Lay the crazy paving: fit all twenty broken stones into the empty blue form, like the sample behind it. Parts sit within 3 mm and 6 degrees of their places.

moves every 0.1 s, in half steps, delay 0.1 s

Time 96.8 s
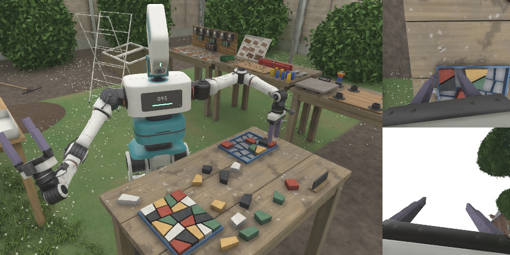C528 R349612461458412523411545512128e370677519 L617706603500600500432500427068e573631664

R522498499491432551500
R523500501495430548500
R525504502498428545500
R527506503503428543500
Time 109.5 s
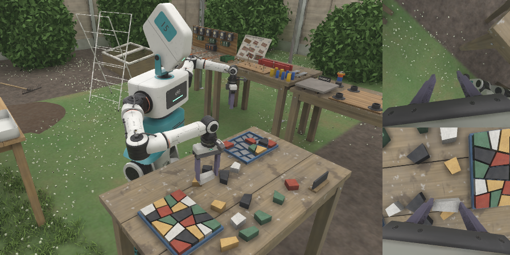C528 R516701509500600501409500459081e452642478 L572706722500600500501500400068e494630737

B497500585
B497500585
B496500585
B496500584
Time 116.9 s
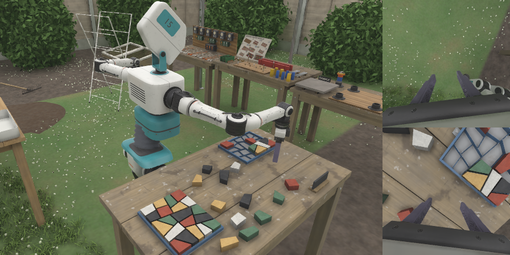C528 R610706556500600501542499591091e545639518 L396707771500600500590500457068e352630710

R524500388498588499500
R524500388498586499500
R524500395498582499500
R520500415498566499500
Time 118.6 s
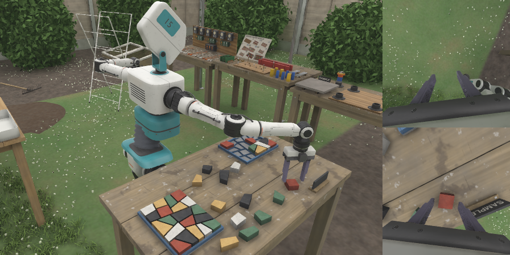C528 R619712516500600500600500508069e544640517 L396707771500600500590500457068e352630710

R500514500
hold
R500502500
hold
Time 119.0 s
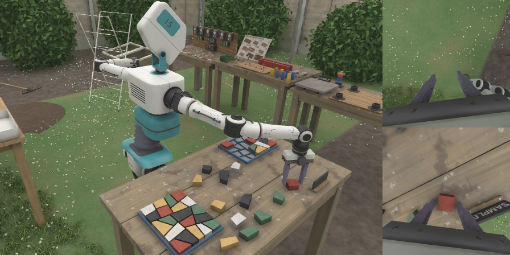C528 R619716516500600500600500508069e544640517 L396707771500600500590500457068e352630710

hold
R500500500500500500460
R500500500500500500460
R500500500500500500460
hold
R500500500500500500460
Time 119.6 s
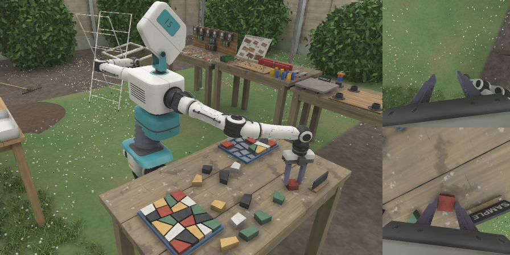C528 R619716516500600500600500508050e544640517 L396707771500600500590500457068e352630710

R500500500500500500490
R500496500500500500490
R500476500500500500490
R500452500
R500432500
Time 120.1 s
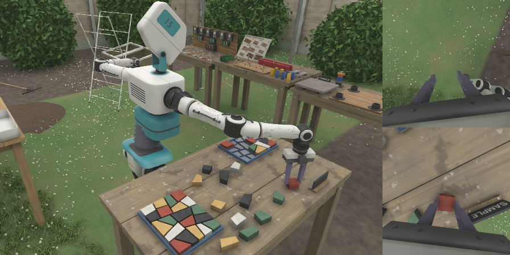C528 R619712516500600500600500508050e544640517 L396706771500600500590500457068e352630710

R498424506500496500500
R482448531500476500500
R462482562500452500500
R447498588500432500500
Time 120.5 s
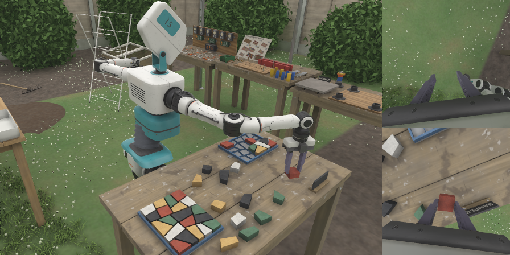C528 R616700521500600499598500521050e542637515 L396706771500600500590500457068e352630710

R438500604502420501500
R433500610501416503500
R432500612501414503500
R432502612501414503500
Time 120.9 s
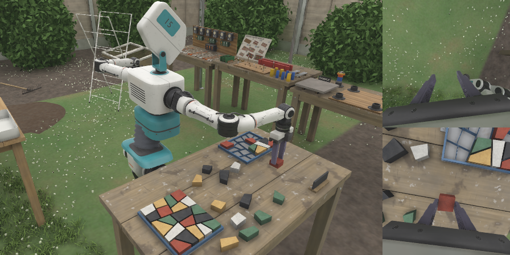C528 R603700543501600499570500572050e536635509 L396706771500600500590500457068e352630710

R432500612503414503500
R434500613504414502500
R434500613502414501500
R435502609501416503500e535508530 Le501500498
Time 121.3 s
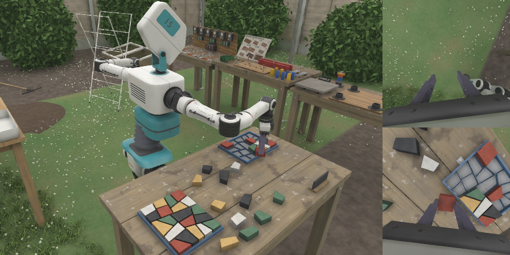C528 R588700567501600500512500599050e537636510 L396706771500600500590500457068e352630710

R438504602501422503500e541506535
R452510581502438501500
R467516556502458501500
R484520528502478501500
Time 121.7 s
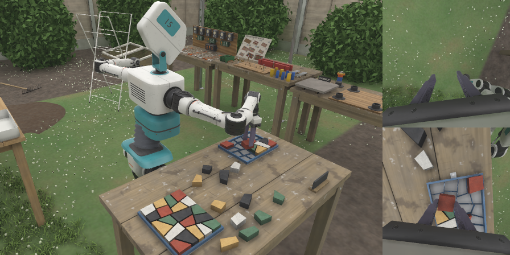C528 R576702586500600500461500592050e544638517 L396707771500600500590500457068e352631710

R494518508
R497510501
hold
hold
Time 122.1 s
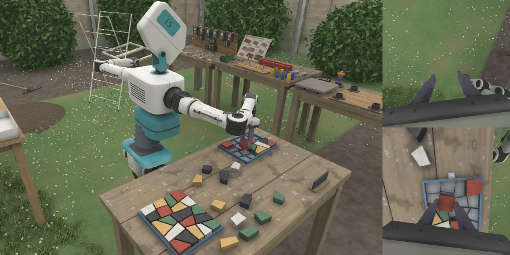C528 R575705588500600500455500589050e546639519 L396706771500600500590500457068e352631710

hold
R504506502
R506514502
R504530502
R500540500
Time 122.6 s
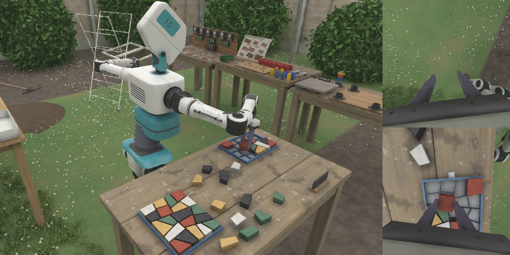C528 R576708589500600500456500590050e546639519 L396707771500600500590500457068e352631710

R500534500
R500520500
hold
hold
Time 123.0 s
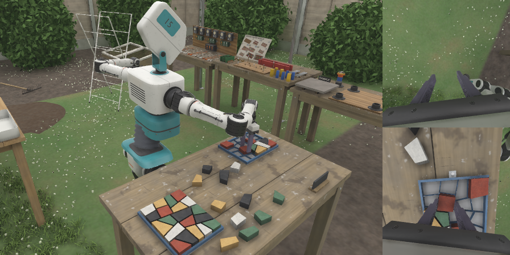C528 R576714589500600500456500590050e546641520 L396706771500600500590500457068e352631710

R500498500
hold
R500500500500500500514
hold
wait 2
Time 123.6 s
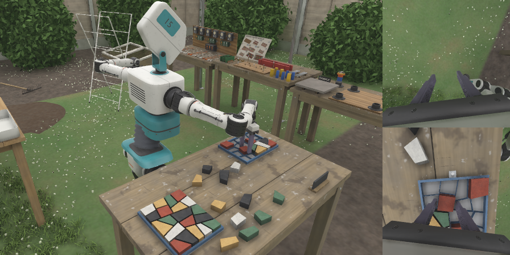C528 R576714589500600500456500590060e546641520 L396707771500600500590500457068e352631710

R501496498
R501478492500504500500
R503462477500510500500
R512464438500526500500
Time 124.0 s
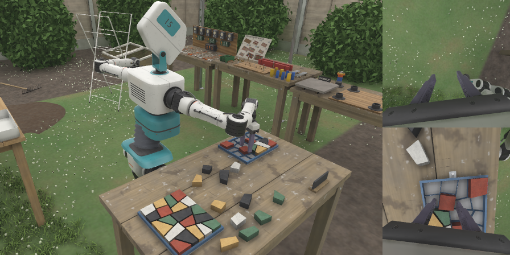C528 R576711588500600500457500591064e546640519 L396707771500600500590500457068e352631710

R520476398500542500500
R524490375499552502500
R524498369499554502500
R525500367498556499500
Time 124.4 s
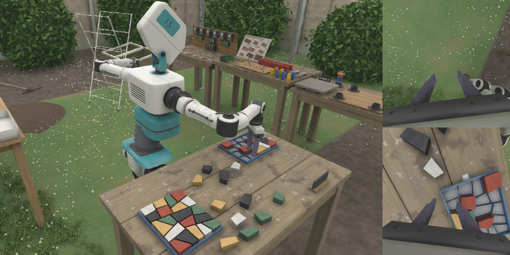C528 R580707565500600501488499599064e535635508 L396706771500600500590500457068e352631710

R525500367498556499500
R525500367500556500500e449490471
R525500367500556500500
R525500367498554499500
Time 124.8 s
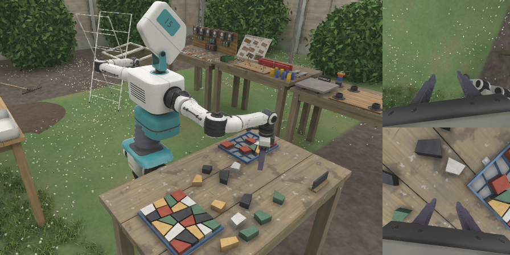C528 R586706536500600501531499595064e522631500 L396706771500600500590500457068e352631710

R525500367497554501500
R526500370498554499500
R524504375498552499500
R520510400498542499500
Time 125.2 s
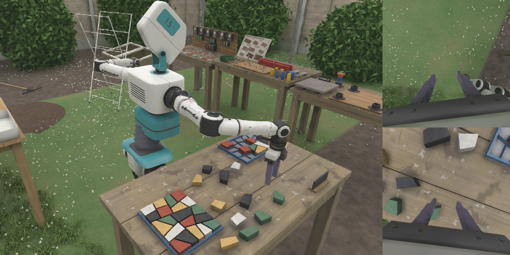C528 R591707508500600501566500575064e517629498 L396707771500600500590500457068e352631710

R515516430498530499500
R509518465498514499500
R502516490498504499500
R500510500
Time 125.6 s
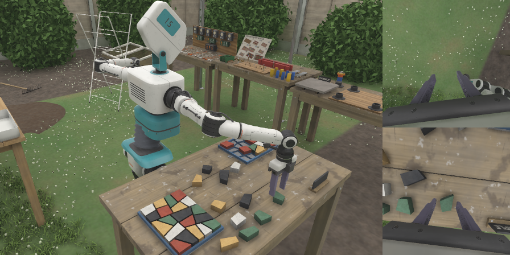C528 R593710495500600501579500561064e520630499 L396706771500600500590500457068e352631710

hold
hold
hold
R503512499
R503522497
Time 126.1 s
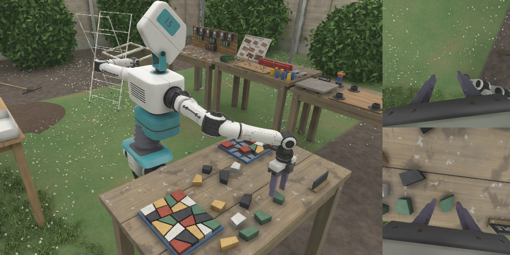C528 R593711495500600500579500561064e520629499 L396707771500600500590500457068e352631710

R503524497
R501518498
R500510500
hold
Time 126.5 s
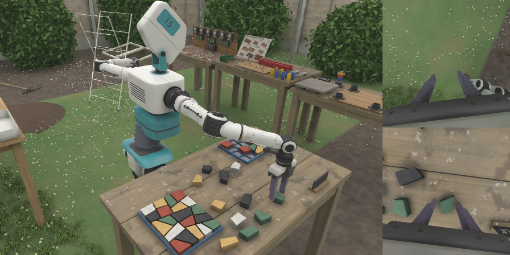C528 R594715494500600500579500561064e521630500 L396706771500600500590500457068e352631710

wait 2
R500500500500500500460
R500500500500500500460
R500500500500500500460
R500500500500500500460
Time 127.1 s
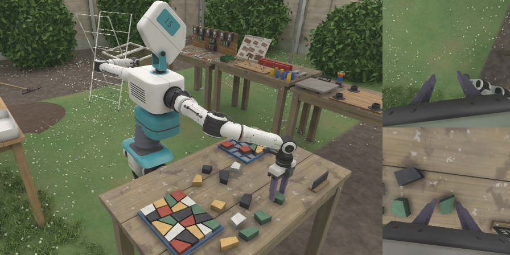C528 R594716494500600500579500561055e521630500 L396707771500600500590500457068e352631710

R500500500500500500490
R500500500500500500490
R500488500500500500490e494506498
R499464502
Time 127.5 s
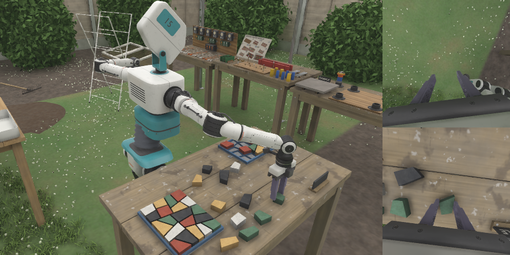C528 R594716494500600500579500561045e521630500 L396707771500600500590500457068e352631710

R501444518500490500500
R501434544500474500500
R502446577500456500500
R500468607500438500500
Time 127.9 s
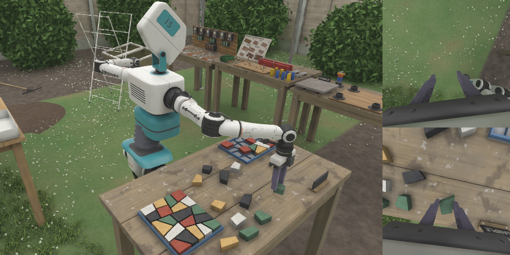C528 R594704501500600500570500571045e519630499 L396706771500600500590500457068e352631710

R501488624500428500500
R501496629502424501500
R501500629501424503500
R500500631502424501500
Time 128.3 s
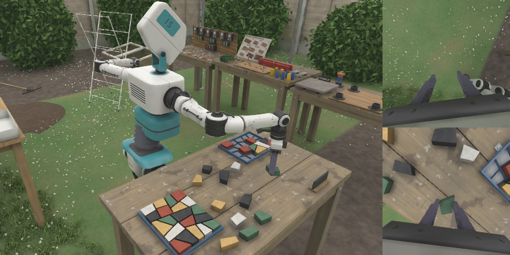C528 R594701524500600499530500595045e522630501 L396706771500600500591500457068e352631710

R500500631502426501500
R499500628502426501500
R501500629500424500500
R501498629500424500500
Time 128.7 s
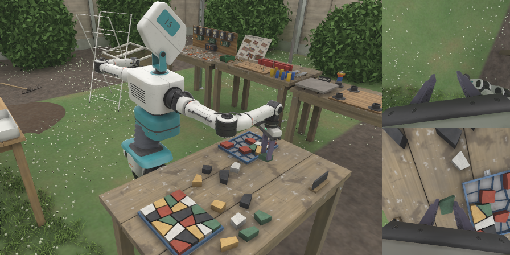C528 R594701555500600500467500594045e534634508 L396706771500600500590500457068e352631710

R500498631502426501500e566518564
R501500629503426499500e563512571
R501498629503426499500
R501500629500424500500
